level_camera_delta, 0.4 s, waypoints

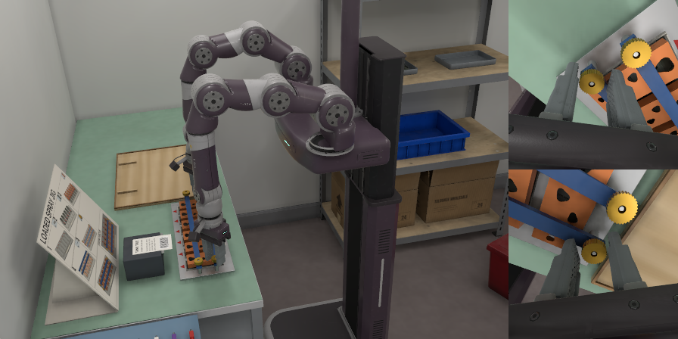R -241 978 1657, 1 100 1, -76 0 65, 33. L -165 977 1272, 0 100 0, -79 0 61, 33. Base. Camera 1031, -3 48 88, 100 5 0

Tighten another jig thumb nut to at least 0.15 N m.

R500501500499399499500 L500500500499399500501 B500500500
